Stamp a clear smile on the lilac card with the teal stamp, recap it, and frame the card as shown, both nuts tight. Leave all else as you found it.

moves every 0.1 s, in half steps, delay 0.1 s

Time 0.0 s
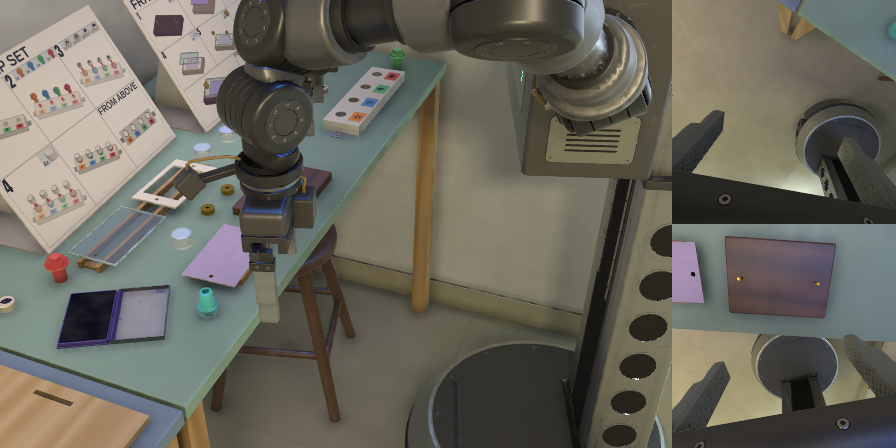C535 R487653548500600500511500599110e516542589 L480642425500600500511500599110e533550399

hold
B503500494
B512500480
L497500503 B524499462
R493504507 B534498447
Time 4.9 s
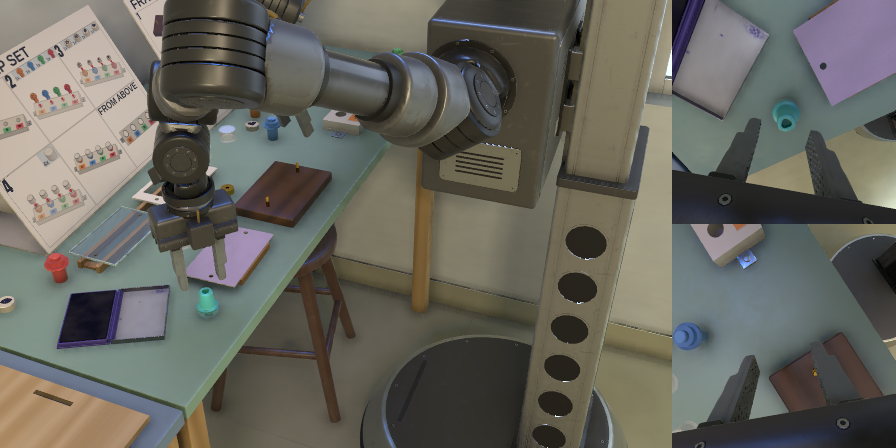C535 R479673575529592526566500425050e499576597 L447679473500600500591500542044e469573429

R521510464508614479500e476552533
R517510462504614478500e477558570
R514510462501612477500e483564608
R511508462497610479500e491580641
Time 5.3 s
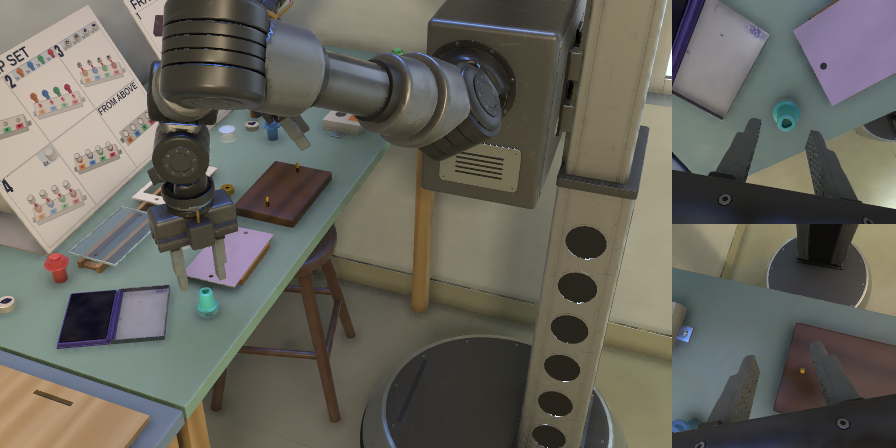C535 R483675568552585498496500400050e495586603 L447679473500600500591500542044e469574428

R509508462492608480500e506598666
R504506463488608481500e524616674
R499504466485606484500e541636666
R496502469483602488500
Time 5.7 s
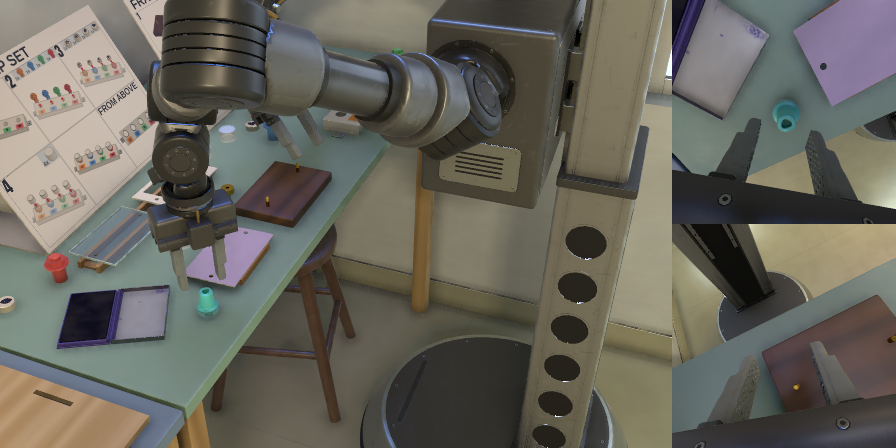C535 R484677561547577457432501427050e495603631 L447679474500600500591500542044e469574428

R493502474482598492500
R490500477480594496500
R488500481480592499500
R485498487482588501500
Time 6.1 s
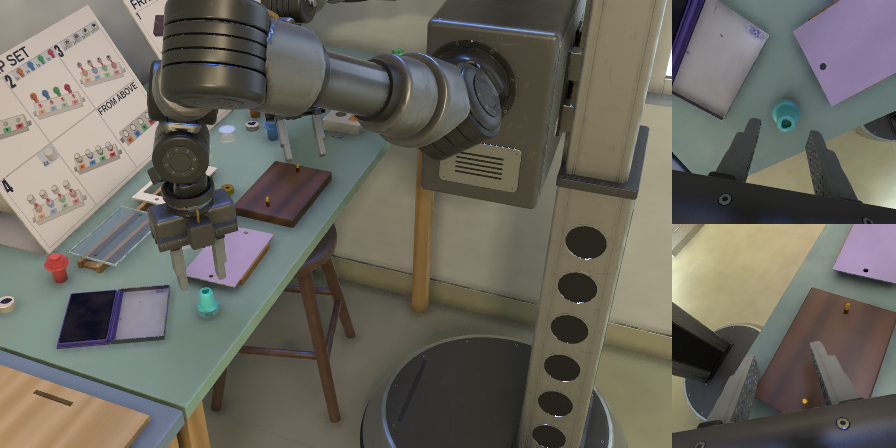C535 R483677556513569429402500483050e507627656 L447679474500600500591500542044e469574428

R486498491483586502500
R485496495483586505500
R486496499484578506500
R491496502488552505500e514528503
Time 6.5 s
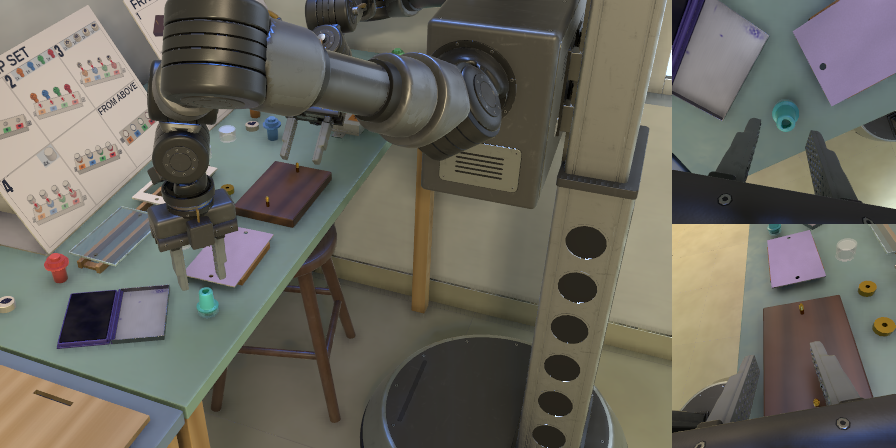C535 R480677555469561427408500539050e518642664 L447679474500600500591500542044e469574428

hold
hold
hold
hold
L501512501
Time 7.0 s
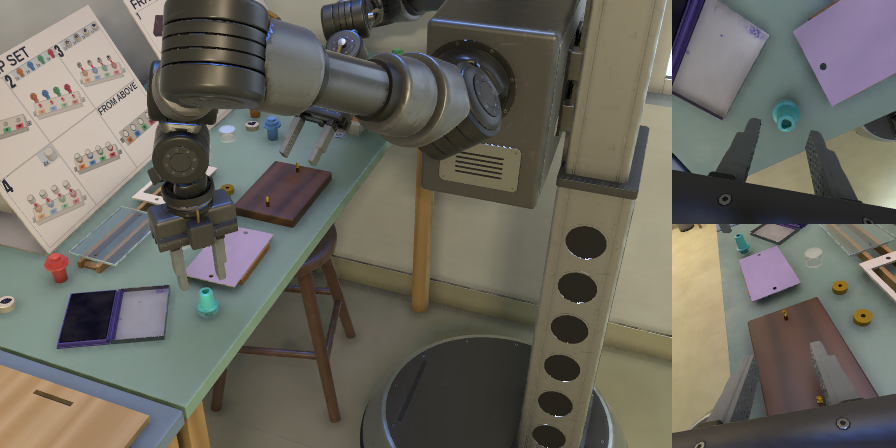C535 R479677555457557430415500553050e519645665 L447679474500600500591500542044e469574429

L503526503
L503540503
L500546503
L499540501
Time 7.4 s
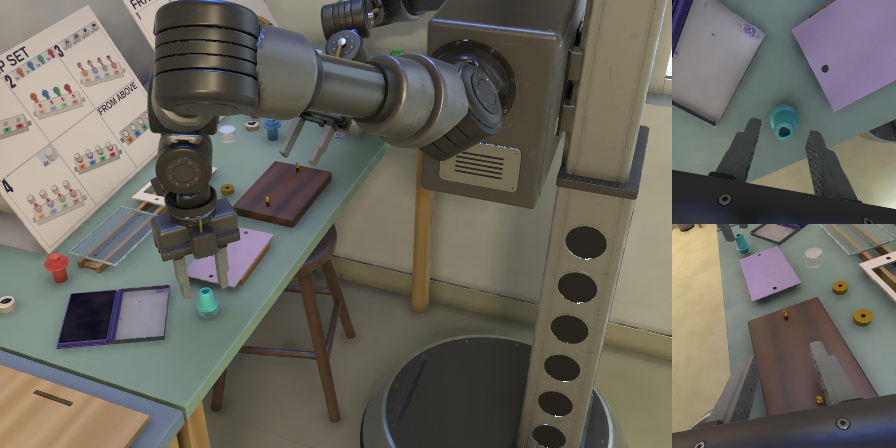C535 R479677555457557430415500553050e519645665 L448685474500600500591500542044e467576430

L500530500
L500516500
hold
hold
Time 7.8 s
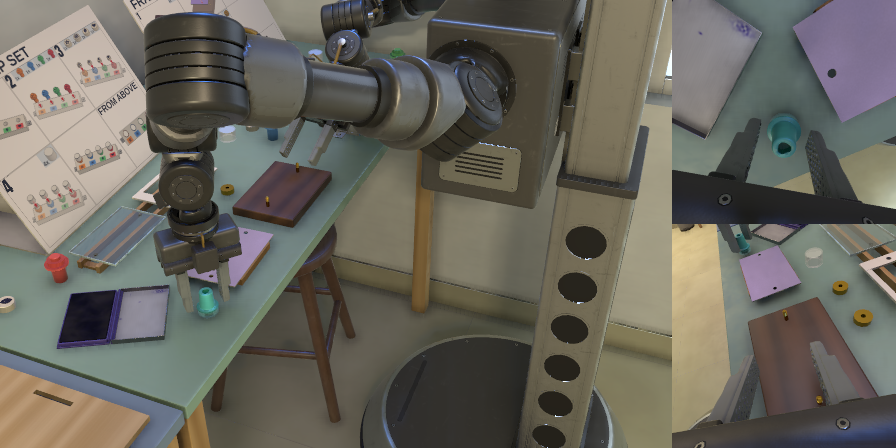C535 R479677555457557430415500553050e519645665 L448690474500600500591500542044e464580431

hold
L500500500500500500460
L500498500500500500460
L500498500500500500460
R500500500
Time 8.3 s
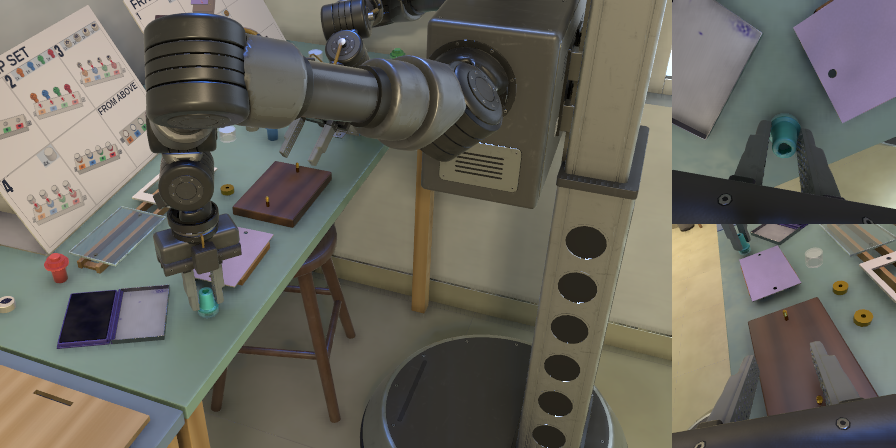C535 R479677555457557430415500553050e519645665 L448690474500600500591500542022e464580431

hold
hold
L500492500
L501476501
L505454512506500497500
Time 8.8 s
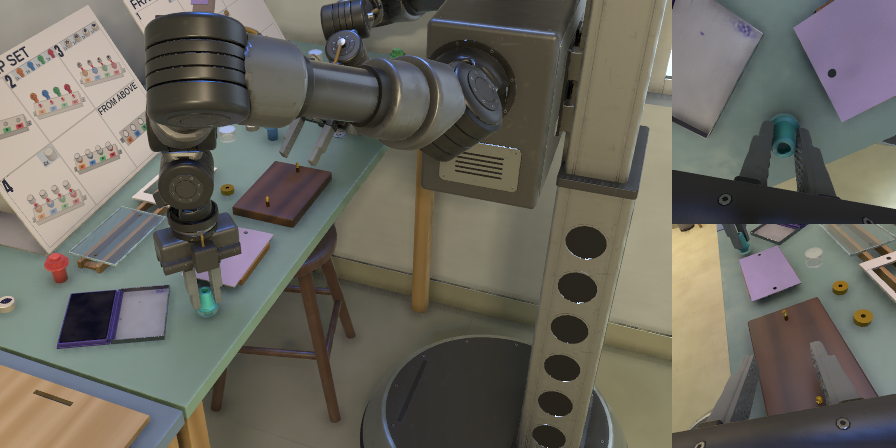C535 R479677555457557430415500553050e519645665 L448689474500600500591500542021e464579431

L511434533512500495500
L523434560516500491500
L532454588516500488500
L538478606518500487500
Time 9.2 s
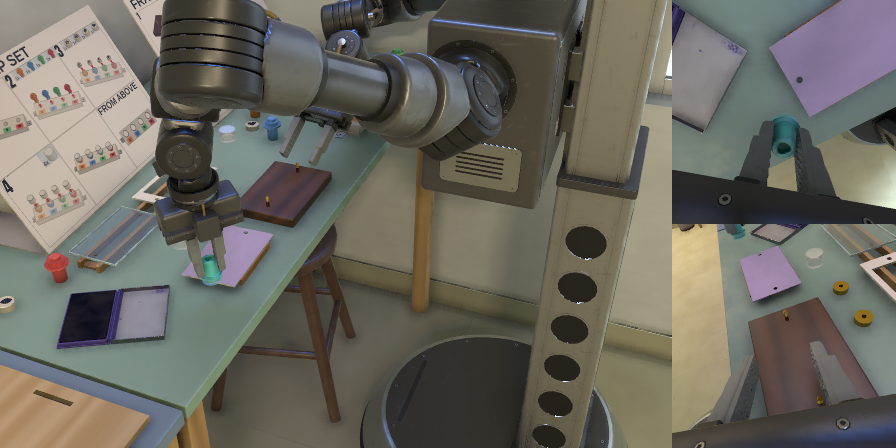C535 R479677555457557430415500553050e519645665 L451678482504600507591494542021e469574429

L536490613519500488500
L541492615523500487500
L541492615523500487500e467512541
L541492615525500485500
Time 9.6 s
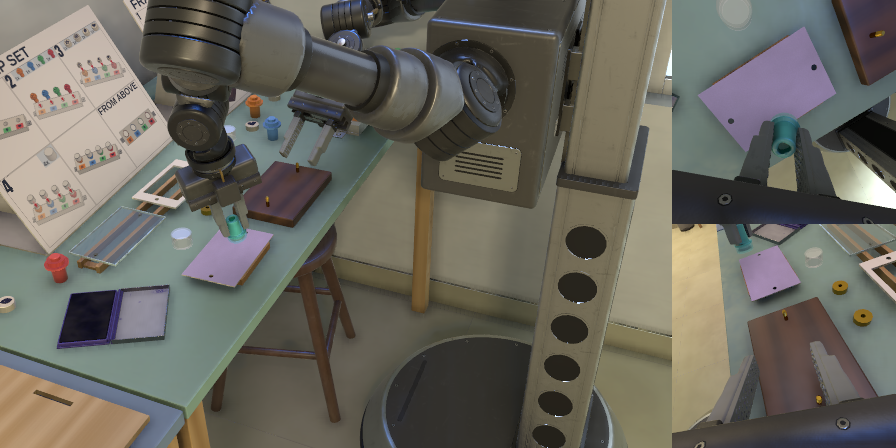C535 R479677555457557430415500553050e519645665 L458675503512597519589481540021e464571439

L539492613525500485500
L539492613525500485500
L539490616523500487500
L537490610522500488500
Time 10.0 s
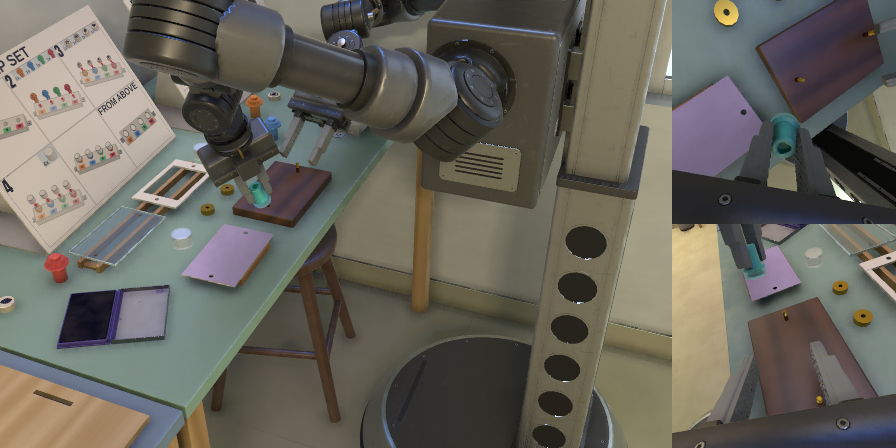C535 R479677555457557430415500553050e519645665 L466674525521592533587467536021e458574448

L535490603520500487500
L529492585519500488500
L520494560519500488500
L510496534516498491500
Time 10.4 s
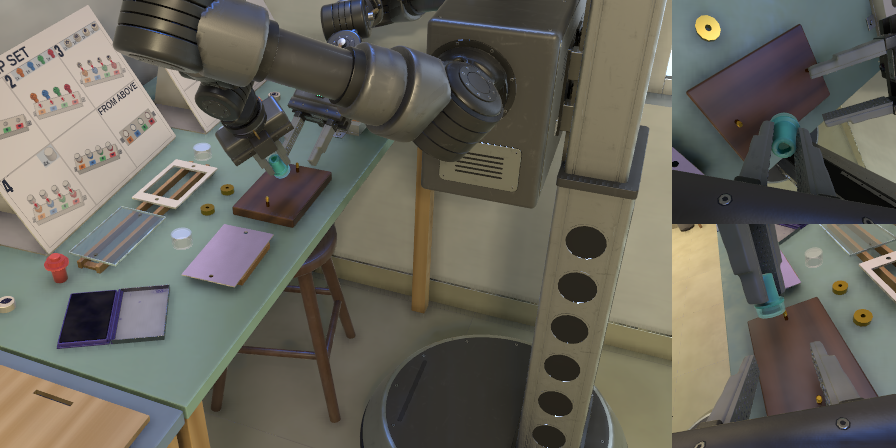C535 R479677555457557430415500553050e519645665 L472672543528585544584456531021e452577459

hold
hold
L501500501
hold
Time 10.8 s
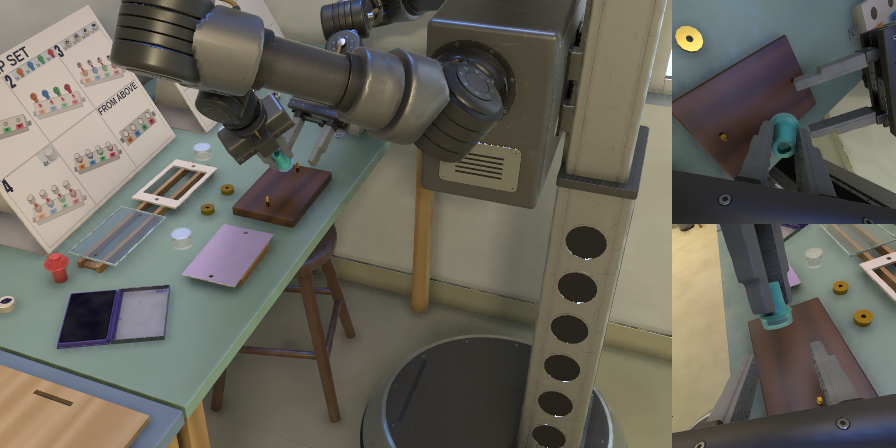C535 R479677555457557430415500553050e519645665 L473672546531582549582451529021e451580458

hold
hold
R493500490
R487502477
R477504464
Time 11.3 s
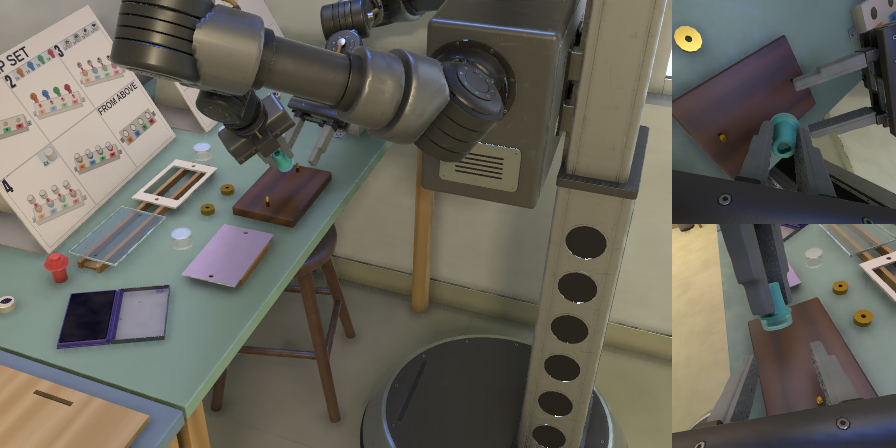C535 R479677555457557430415500553050e519645664 L473672546531582549582452529021e451580459

R473504456
R476504462
R486502473
R493502487
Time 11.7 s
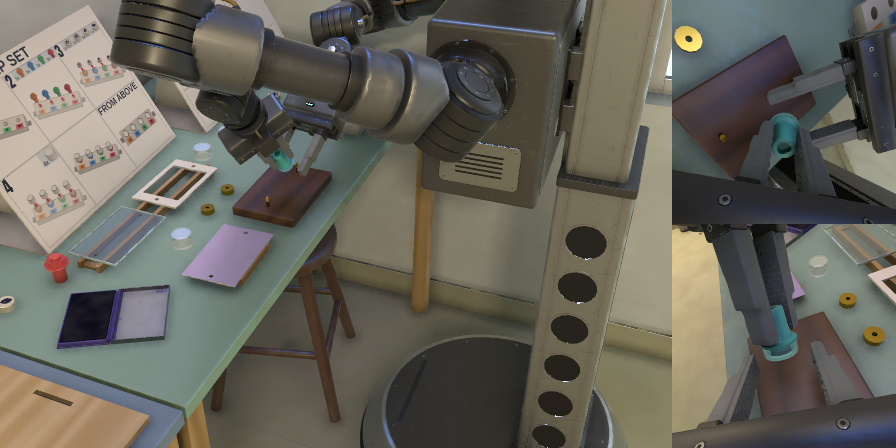C535 R474678547457557430415500553050e513647657 L473672546531582549582452529021e451580459

hold
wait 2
R500500500500500500460
R500500500500500500460
R500498500500500500460
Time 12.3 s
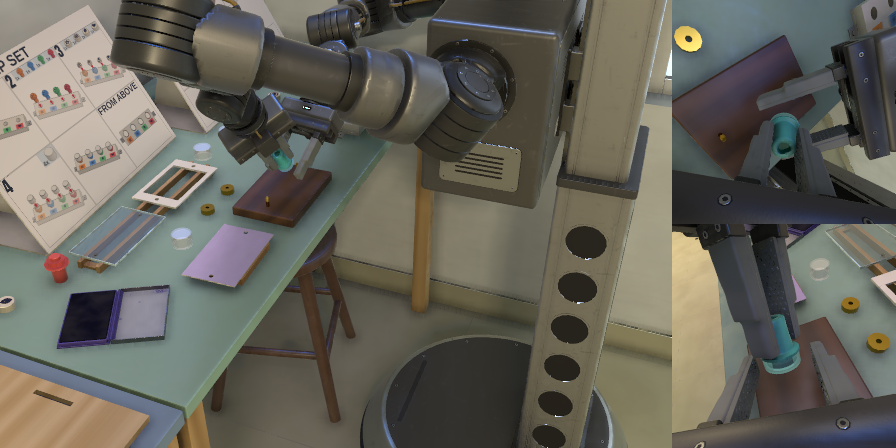C535 R473678546457557430415500553050e512647656 L473672546531582549582452529021e451580459

hold
R500498500500500500464
R500500500
L499496496
L496488493
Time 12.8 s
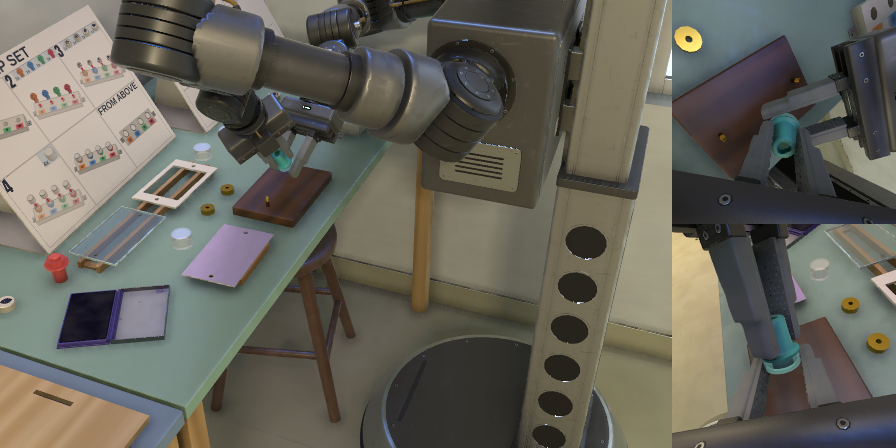C535 R473678546457557430415500553029e512647656 L473672546531582549582452529021e451580459

L485480478e511496465
L471476459
L449482436497500503500
L431494417490502507500
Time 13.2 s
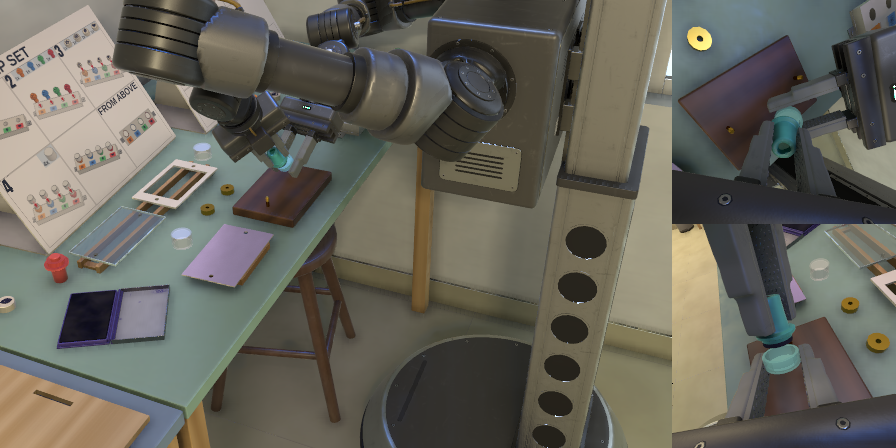C535 R473678546457557430415500553029e512647656 L470668542531582549582452529021e453579453

L422506406483500511500
L416510400480500513500
L415512399480500513500
L415514399478500512500
